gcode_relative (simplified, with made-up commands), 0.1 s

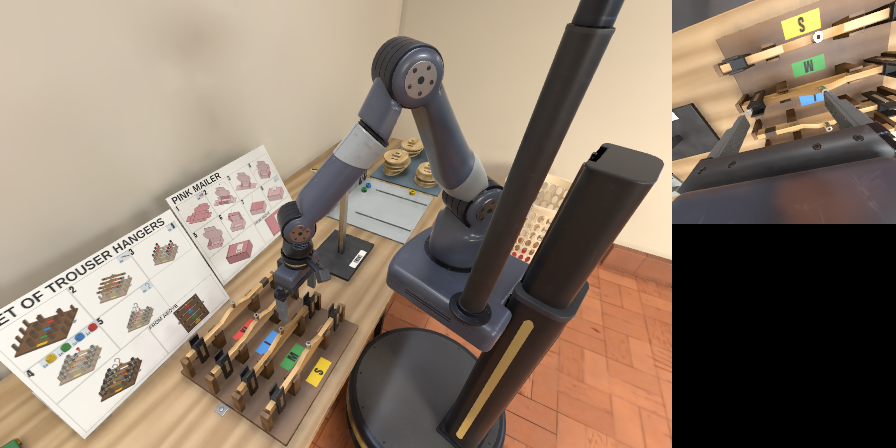R 251 392 146, -1 3 -100, -28 96 3, 109. Base. Camera -172 720 776, 55 -58 -60, -71 -71 4

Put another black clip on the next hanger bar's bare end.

G91 G1 X0.2 Y-1.1 Z0.4
M100 (base) 0.5 -19.0 0.0
